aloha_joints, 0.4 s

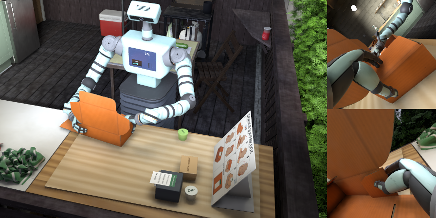R joints 30 22 -12 72 111 -47 19, 584 -104 57, 2 97 -22, 100 -1 5, 1, tips 15 37 102, 17 50 105, 4 50 104. L joints 53 39 -32 72 132 -89 -40, 532 115 100, 0 -34 -94, 1 94 -34, 67, tips 13 1 104, 18 -79 105, 3 -78 105. Torso joints 305. Base. Camera 1875 839 1263, -77 -30 -56, -38 92 4
[0.928, 0.673, -0.558, 1.259, 2.310, -1.546, -0.695, 0.84, 0.013, 0.001, 0.104, 0.018, -0.079, 0.105, 0.003, -0.078, 0.105, 0.532, 0.385, -0.214, 1.264, 1.929, -0.818, 0.330, 0.01, 0.015, 0.037, 0.102, 0.017, 0.050, 0.105, 0.004, 0.050, 0.104, 0.305, 0.000, 0.000, 0.000]

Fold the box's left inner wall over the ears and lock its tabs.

[0.929, 0.623, -0.589, 1.233, 2.238, -1.512, -0.712, 0.03, 0.015, -0.043, 0.096, 0.017, -0.049, 0.102, 0.003, -0.061, 0.103, 0.532, 0.380, -0.217, 1.250, 1.929, -0.823, 0.325, 0.00, 0.014, 0.064, 0.086, 0.016, 0.027, 0.093, 0.004, 0.040, 0.099, 0.304, 0.000, 0.000, 0.000]
